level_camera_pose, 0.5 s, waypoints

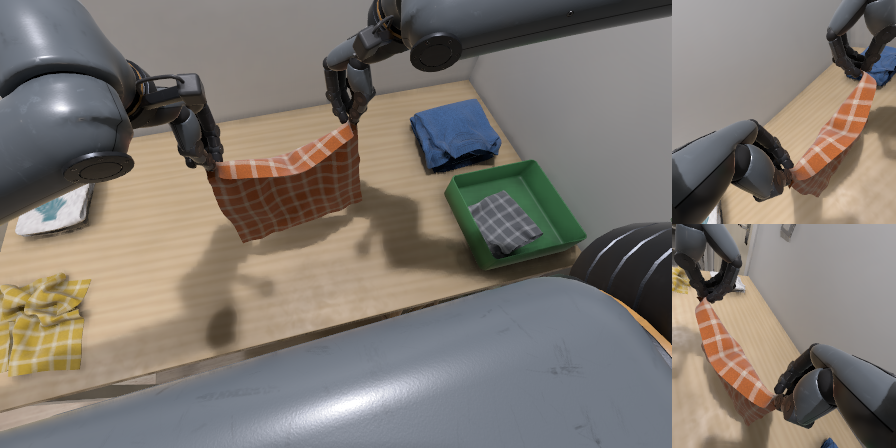R 24 350 373, 8 98 -18, -67 18 72, 0, tips 17 42 121, 24 57 124, 6 54 123, -13 51 121. L -182 352 284, 9 98 -19, 5 -20 -98, 0, tips 16 -44 121, 24 -57 124, 6 -56 124, -13 -52 121. Base. Camera 662, 0 89 46, 100 0 0
R506587343508598482433518572000t500500500i500500500m500500500r500500500 L454588321509598481505480402000t500500500i500500500m500500500r500500500 B500500500

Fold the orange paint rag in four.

Rt502519491i499485494m500495498 L454588321510598481505480402000t503482492i499515494m500505498r500499500 B500500475
